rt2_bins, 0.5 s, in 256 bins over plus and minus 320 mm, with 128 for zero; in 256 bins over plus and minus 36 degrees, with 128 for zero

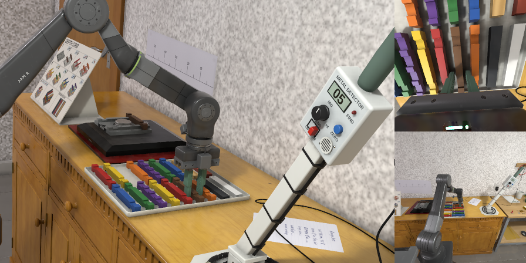R 638 -202 24, 0 0 -100, 100 2 0, 26. Base. Camera -39 -1327 559, 49 83 -27, 87 -48 10

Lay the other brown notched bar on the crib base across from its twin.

0 128 128 128 128 128 128 236 128 128 128
